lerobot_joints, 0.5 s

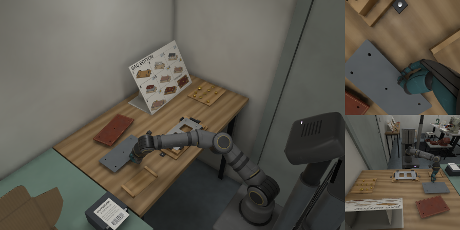R joints 9 57 72 63 -76 71 -128, 643 205 38, 93 1 -38, -38 0 -93, 0, tips 19 50 96, 18 71 105, 5 29 66. Torso joints 343. Base. Camera -32 749 1006, 46 -60 -65, -79 -62 1
{"j1.pos": 8.6, "j2.pos": 56.5, "j3.pos": 71.9, "j4.pos": 62.7, "j5.pos": -76.3, "j6.pos": 71.4, "j7.pos": -127.7, "grip.pos": 0, "thumb_x.pos": 19.4, "thumb_y.pos": 50.5, "thumb_z.pos": 96.4, "index_x.pos": 17.9, "index_y.pos": 70.8, "index_z.pos": 105.1, "middle_x.pos": 4.6, "middle_y.pos": 28.7, "middle_z.pos": 65.7, "t1.pos": 342.5, "forward.pos": 0.0, "left.pos": 0.0, "turn_left.pos": 0.0}

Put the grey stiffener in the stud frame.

{"j1.pos": 7.8, "j2.pos": 57.1, "j3.pos": 71.5, "j4.pos": 61.1, "j5.pos": -76.5, "j6.pos": 71.3, "j7.pos": -128.6, "grip.pos": 0, "thumb_x.pos": 20.4, "thumb_y.pos": 56.5, "thumb_z.pos": 91.4, "index_x.pos": 18.9, "index_y.pos": 66.7, "index_z.pos": 106.1, "middle_x.pos": 4.7, "middle_y.pos": 28.8, "middle_z.pos": 65.8, "t1.pos": 342.6, "forward.pos": 0.0, "left.pos": 0.0, "turn_left.pos": 0.0}
